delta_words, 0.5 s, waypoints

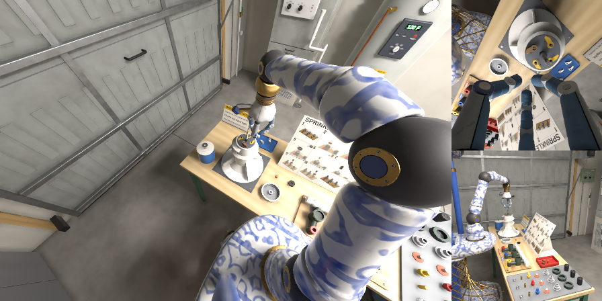R 123 447 397, 0 100 0, 44 0 90, 18, tips 0 -17 146, 15 8 147, -15 8 146. Base. Camera 1483, 0 82 57, 100 0 0

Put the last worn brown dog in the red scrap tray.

R left 43 down 12 away 12 cw 2 open 1t500500500i500500500m500500500 B500500500
